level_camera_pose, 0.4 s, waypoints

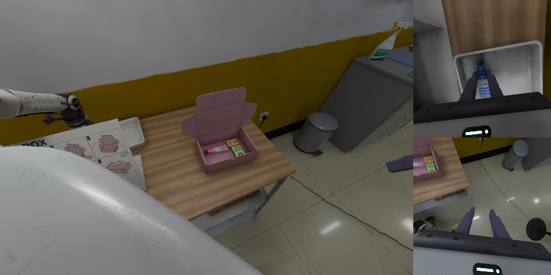R 452 308 184, 13 94 32, 99 -10 -10, 44. L -527 602 441, -6 99 -12, -42 9 90, 27. Base. Head 32 49. Camera 1362, 0 75 66, 100 0 0
R613577296513594532599490490044 L368651360494599488458509590027 B500500500 E500500

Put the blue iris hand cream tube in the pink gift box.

L371637362494599488458509590023
